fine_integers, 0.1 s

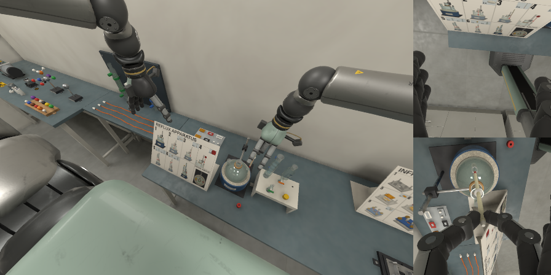R 513 -19 356, -9 18 -98, -100 0 9, 0, tips 0 -10 145, 23 85 142, 0 8 146, -23 85 142. L 399 394 488, 0 0 -100, 0 -100 0, 126, tips 0 76 145, 23 -74 147, 0 -74 147, -23 -74 147. Base. Camera 124 35 829, 57 27 -77, 43 -90 0
51315,-1856,35635,-21577,21730,2908,49,0,-988,14459,2303,8501,14240,0,830,14627,-2303,8501,14241,39850,39397,48837,31396,-1,-39,12610,0,7574,14486,2303,-7408,14653,0,-7408,14653,-2303,-7408,14653,0,0,0

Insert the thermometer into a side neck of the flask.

51404,-1872,35558,-21572,21727,2919,0,0,533,13725,2303,8491,14248,0,-1416,13380,-2303,8490,14248,39847,39398,48838,31392,-2,-40,12610,0,7574,14486,2303,-7410,14652,0,-7410,14652,-2303,-7410,14652,-4,5,4
